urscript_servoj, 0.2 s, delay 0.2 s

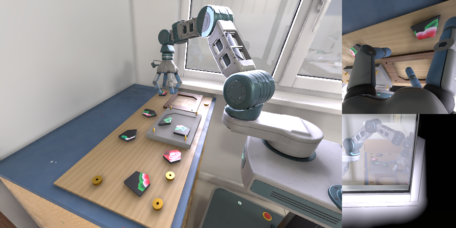R joints -8 39 40 73 -27 79 136, 607 -136 68, -14 19 -97, -77 -64 -1, 61, tips 0 -40 157, 124 0 138, 0 40 157, -124 0 139. Torso joints 528. Base. Camera 216 545 393, 40 -76 -51, -87 -49 4
servoj([-0.1434, 0.6786, 0.7003, 1.2658, -0.4731, 1.3720, 2.3676])
rq_move(158)
set_thumb([0.000, -0.040, 0.157])
set_index([0.124, 0.000, 0.138])
set_middle([0.000, 0.040, 0.157])
set_ring([-0.124, 0.000, 0.139])
set_torso([0.528])
set_base([0.000, 0.000, 0.0000])

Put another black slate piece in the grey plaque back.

servoj([-0.2394, 0.7632, 0.7753, 1.0681, -0.2618, 1.4047, 1.6030])
rq_move(157)
set_ring([-0.123, 0.000, 0.139])
